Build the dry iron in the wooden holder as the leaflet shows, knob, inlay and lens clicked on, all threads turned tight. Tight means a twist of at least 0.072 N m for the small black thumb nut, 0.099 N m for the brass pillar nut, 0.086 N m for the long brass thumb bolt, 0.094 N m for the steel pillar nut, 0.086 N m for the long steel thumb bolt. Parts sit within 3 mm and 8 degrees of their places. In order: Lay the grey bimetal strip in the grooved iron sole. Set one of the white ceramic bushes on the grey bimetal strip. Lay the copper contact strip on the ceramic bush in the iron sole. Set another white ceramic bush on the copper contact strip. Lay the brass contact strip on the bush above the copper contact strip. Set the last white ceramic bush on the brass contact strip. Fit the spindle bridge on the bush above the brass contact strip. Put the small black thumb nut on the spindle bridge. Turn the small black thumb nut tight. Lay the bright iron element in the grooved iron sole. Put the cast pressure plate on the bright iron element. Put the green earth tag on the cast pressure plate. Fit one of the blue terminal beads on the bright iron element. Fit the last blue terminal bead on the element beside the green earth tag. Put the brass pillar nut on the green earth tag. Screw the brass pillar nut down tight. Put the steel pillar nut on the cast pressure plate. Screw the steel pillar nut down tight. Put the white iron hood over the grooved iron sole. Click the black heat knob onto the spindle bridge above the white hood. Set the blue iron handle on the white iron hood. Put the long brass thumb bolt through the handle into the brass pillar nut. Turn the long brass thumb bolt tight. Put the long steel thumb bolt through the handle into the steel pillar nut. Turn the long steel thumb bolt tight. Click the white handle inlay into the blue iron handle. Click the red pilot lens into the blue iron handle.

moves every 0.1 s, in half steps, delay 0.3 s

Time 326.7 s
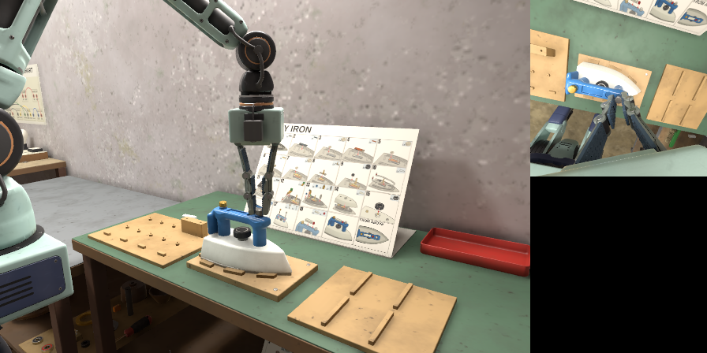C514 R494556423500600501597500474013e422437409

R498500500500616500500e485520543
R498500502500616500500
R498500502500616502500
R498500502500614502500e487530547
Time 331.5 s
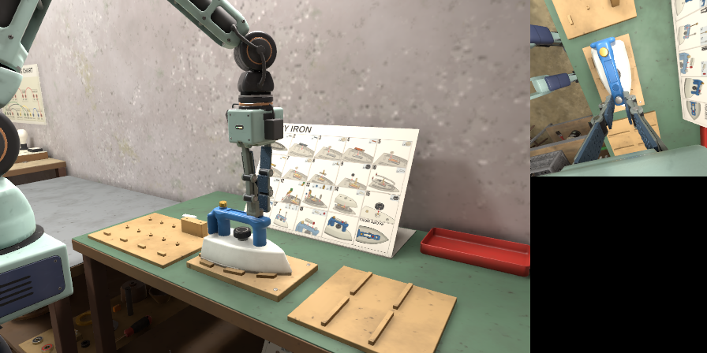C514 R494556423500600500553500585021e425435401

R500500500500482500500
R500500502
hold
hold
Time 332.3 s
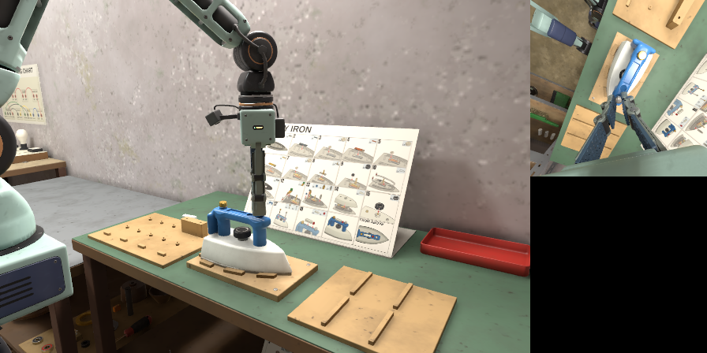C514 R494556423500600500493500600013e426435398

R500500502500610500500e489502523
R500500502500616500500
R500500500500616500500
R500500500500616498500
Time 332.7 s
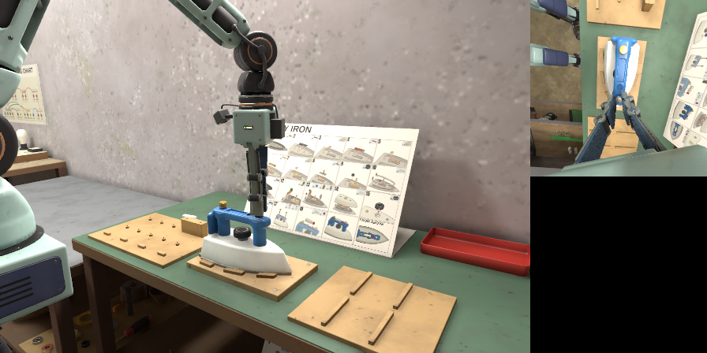C514 R494556423500600500539500592013e426435400

R498500500500616498500e485506528
R498500500500614500500
R498500500500614500500
R498500500500616500500
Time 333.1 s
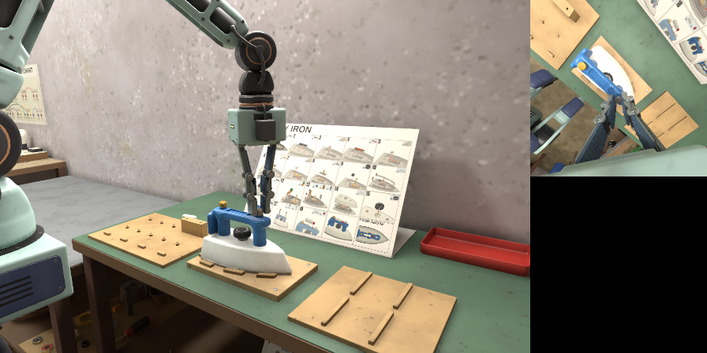C514 R494556423500600500596500528013e423436405

R498500500500616500500e488516537
R498500500500614502500
R498500500500614502500
R496500500500616500500e485522545
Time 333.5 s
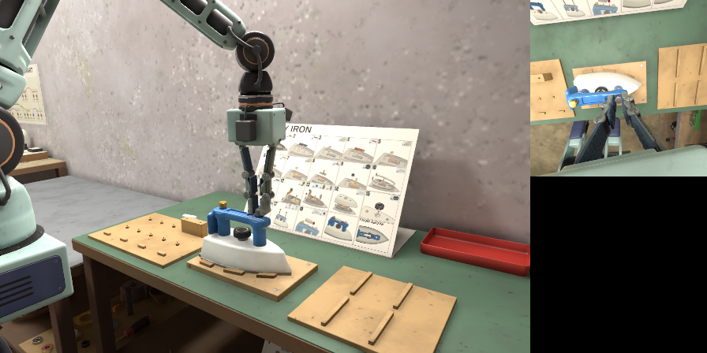C514 R494556423500600501583500444013e421438412

R496500502500616500500
R496500502500616500500
R498500502500614502500
R498500502500616502500e488536549
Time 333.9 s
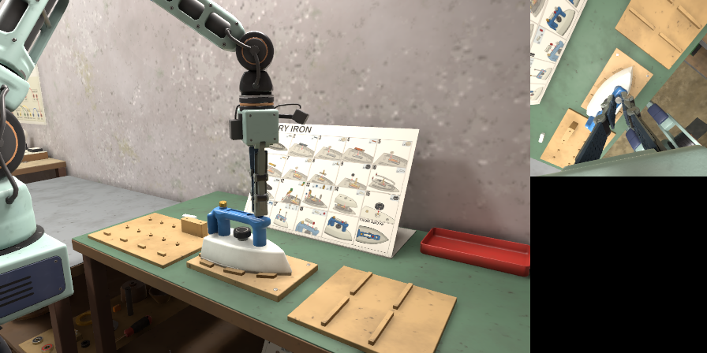C514 R494556423500600501510501400013e418442420

R496500502500616500500
R498500502500616500500e488540549
R498500502500614500500
R498500504500614500500
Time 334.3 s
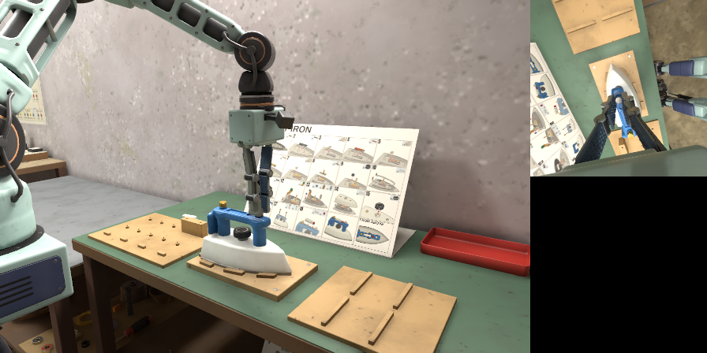C514 R494556423500600501429500430013e415448430

R498500504500612500500e493546540
R498500504500602500500
R500500502500586500500
R500500502502550500500
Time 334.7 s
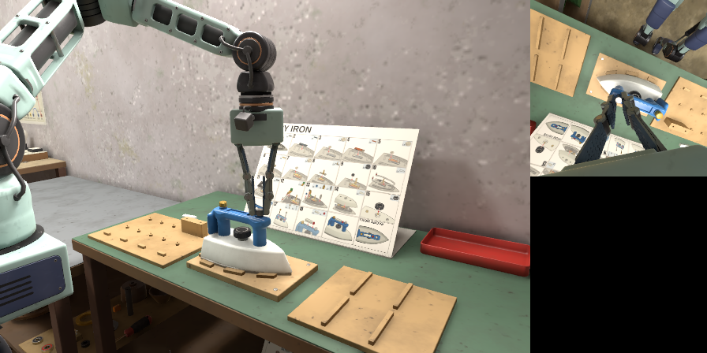C514 R494556423500600501400500510013e413457440

hold
R500500502500502500500
hold
hold
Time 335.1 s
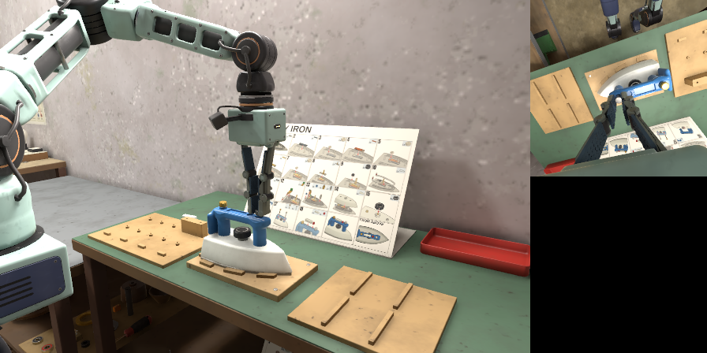C514 R494556423500600501424500565013e412464446

R500500502500498500510
R500500502500498500507
hold
hold
R500500500500494500500
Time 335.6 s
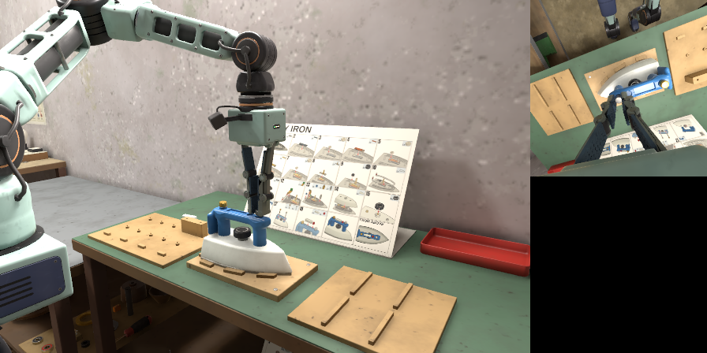C514 R494556423500600501425500567014e412464446

R500500500500466500500e501490492
R500500500500434500500
R500500498500412500500
R500498498500400500500e506462468
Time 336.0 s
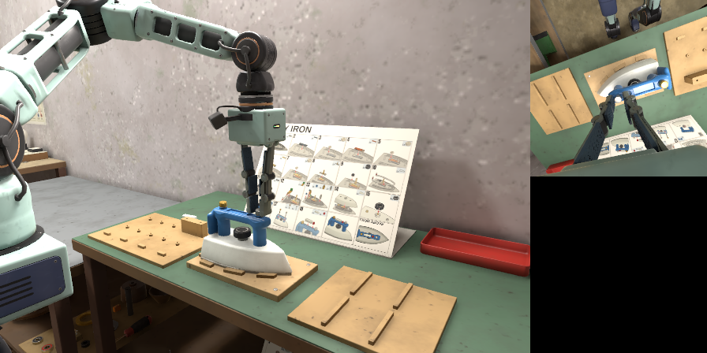C514 R494556423500600501424500565021e412464446

R500498500500392500500
R500500500500390500500
R500500500500392500500e509464461
R500500500500392500500
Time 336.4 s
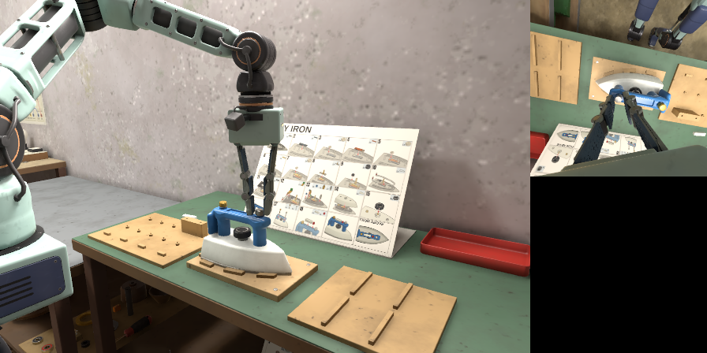C514 R494556423500600501400500508021e413457440

R498500500500392500500
R500498498500392500500e511472459
R500498500500392500500
R500500502500392500500
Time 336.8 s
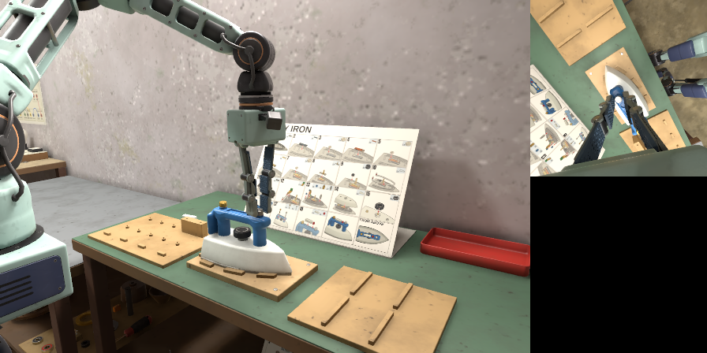C514 R494556423500600501427501432021e415449431

R500500500500394500500
R500500498500392500500
R500500500500392500500e512486469
R500500500500392500500
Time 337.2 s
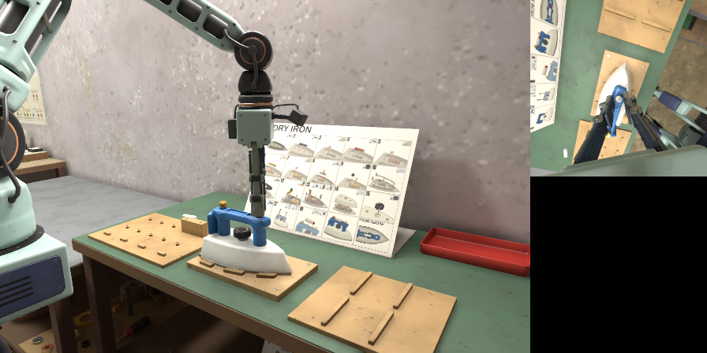C514 R494556423500600501500501400021e417442421

R500500500500392500500
R500500500500392500500
R500500500500392500500
R500500500500396500500e506492479
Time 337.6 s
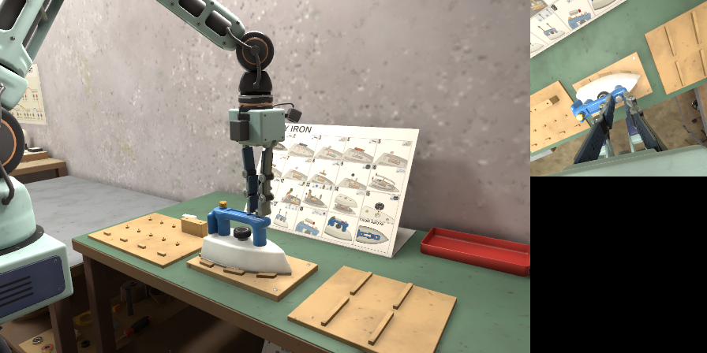C514 R494556423500600501574501432021e420439414

R500500500500404500500
R500500502500422500479
R500498500500456500500
R500500498500486500500
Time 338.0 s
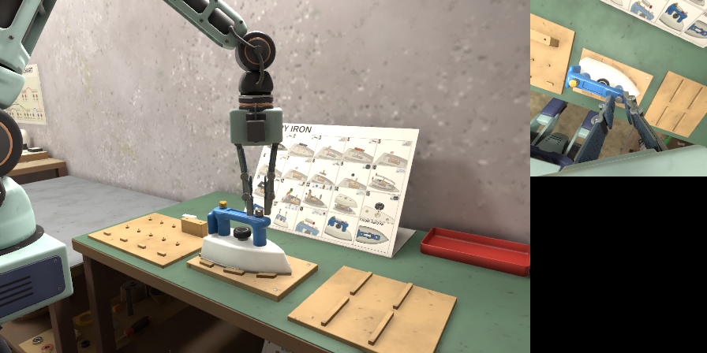C514 R494556423500600501600500508021e423437407

R500500500
hold
R500500500500500500500
R500500500500506500500
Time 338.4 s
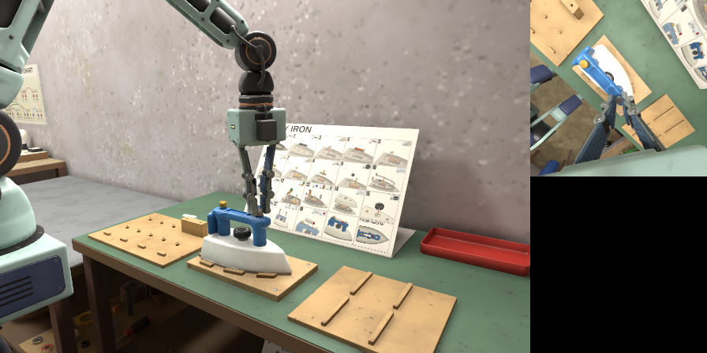C514 R494556423500600501590500544014e424436405

R500500500500534500500
R500500500500566500500
R500500500500588500500
R498500500500600500500e487508529
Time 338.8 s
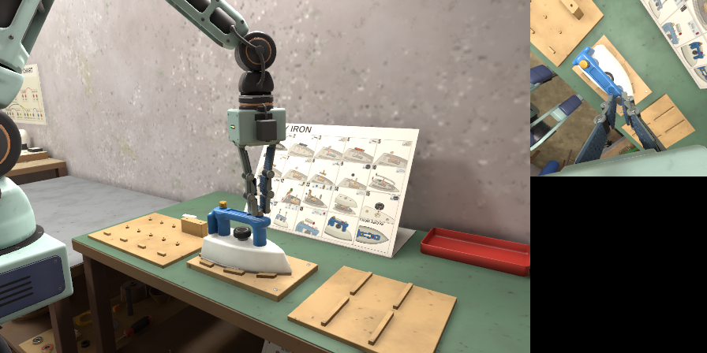C514 R494556423500600501590500543013e424436405

R498500500500606500500
R498500500500608500500
R498500500500608500500
R498500500500608500500e486516537
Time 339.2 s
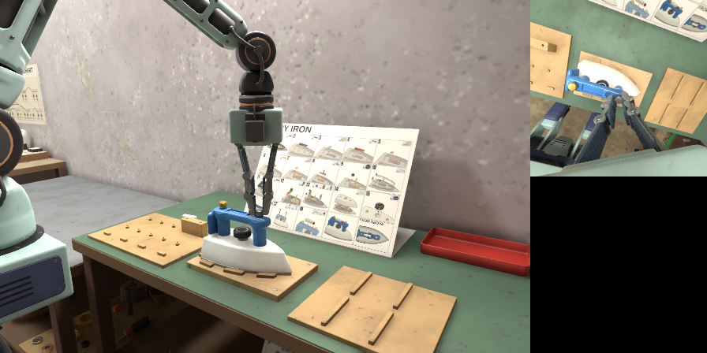C514 R494556423500600501598500481013e422437409

R498500500500606500500
R498500500500608502500
R498500500500608502500
R496500502500608500500e485526547
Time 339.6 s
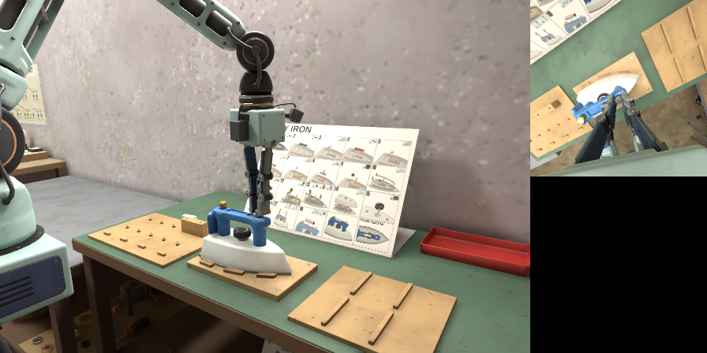C514 R494556423500600501553501415013e419440416

R496500502500610500500
R496500502500608502500
R498500502500608502500
R498500502500608500500e489538547
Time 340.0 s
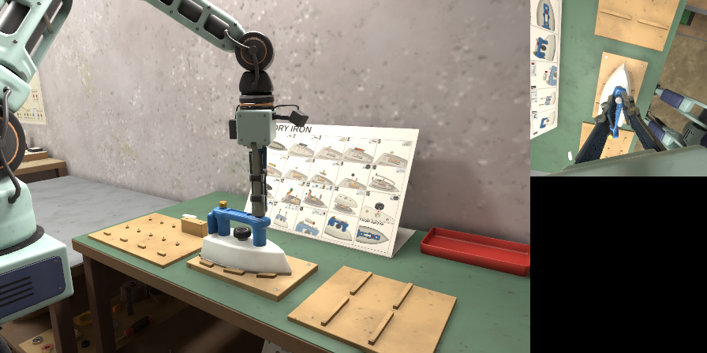C514 R494556423500600501474501404013e417444424

R498500504500608500500
R498500502500610500500
R500500502500608502500
R500500500500608500500e495546540
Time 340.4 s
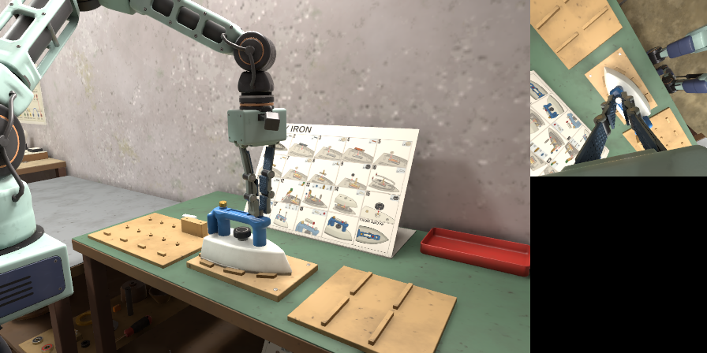C514 R494556423500600501411500454013e414451434

R500500500500598500500
R498500500500580500500
R498500500500548500500
hold
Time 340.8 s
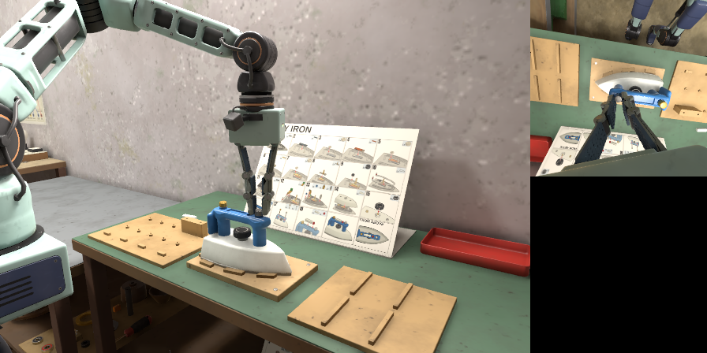C514 R494556423500600501406500533014e412460443

hold
hold
R498500500500500502510
R498500500500500502508
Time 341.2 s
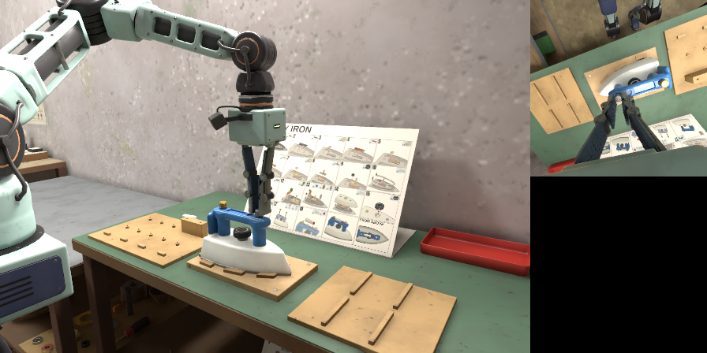C514 R494556423501600501425500566013e412464446

hold
hold
R500488500
R500464500
